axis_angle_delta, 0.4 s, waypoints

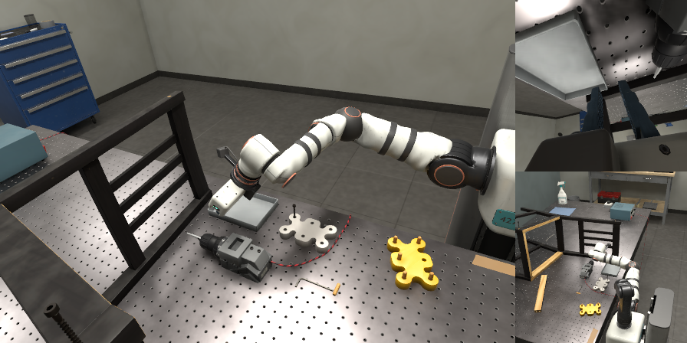R 354 -642 67, 1 -53 -85, 100 1 1, 28. Camera 876 -182 627, -68 -47 -56, -51 86 -10

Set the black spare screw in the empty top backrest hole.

position: -0.7 0.0 -0.3; rotation: 0.74 0.36 -0.57 1.0
